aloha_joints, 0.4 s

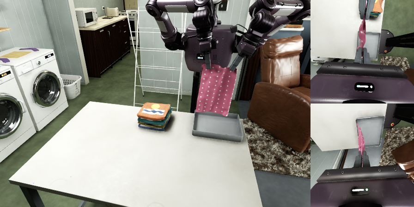R joints 140 16 -111 87 -70 52 77, 473 5 1191, 0 23 -97, -100 1 0, 3. L joints 148 36 -123 99 -62 56 71, 472 111 1191, -1 -38 -93, -100 0 1, 4. Torso joints 705. Base. Camera 1389 -28 1513, -84 -20 -51, -23 97 -1
[2.584, 0.628, -2.154, 1.721, -1.086, 0.975, 1.235, 0.03, 2.446, 0.280, -1.939, 1.519, -1.230, 0.916, 1.351, 0.03, 0.705, 0.000, 0.000, 0.000]

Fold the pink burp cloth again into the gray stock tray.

[2.586, 0.631, -2.158, 1.723, -1.088, 0.976, 1.229, 0.04, 2.446, 0.276, -1.939, 1.515, -1.230, 0.917, 1.352, 0.03, 0.705, 0.000, -0.001, 0.000]
